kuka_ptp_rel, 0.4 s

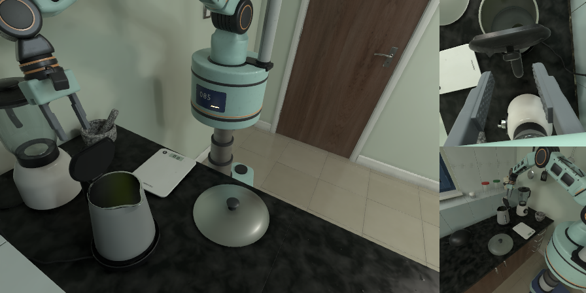R joints 5 57 -2 60 23 67 74, 741 9 330, -1 34 -94, 100 1 0, 44. Torso joints 376. Camera 989 487 662, -72 -36 -60, -50 86 8

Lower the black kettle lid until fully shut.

PTP_REL {A1 -0.37, A2 0.47, A3 0.10, A4 0.07, A5 0.02, A6 -0.60, A7 -0.03}
